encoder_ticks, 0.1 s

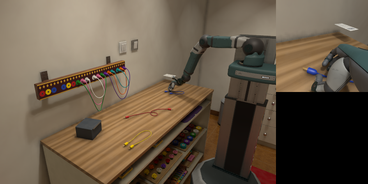R joints 108 84 75 -28 47, -118 -648 820, 32 -46 -83, -81 -58 1, 15, tips 17 25 107, 17 68 108, 6 44 74. Torso joints 817. Base. Camera 1468 191 1506, -74 -56 -37, -60 80 0
3281,3002,2906,1728,2588,15,17,25,107,17,68,108,6,44,74,817,0,0,2048

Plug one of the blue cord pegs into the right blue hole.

3282,3005,2903,1724,2587,15,17,25,107,17,68,108,6,44,74,817,0,0,2048
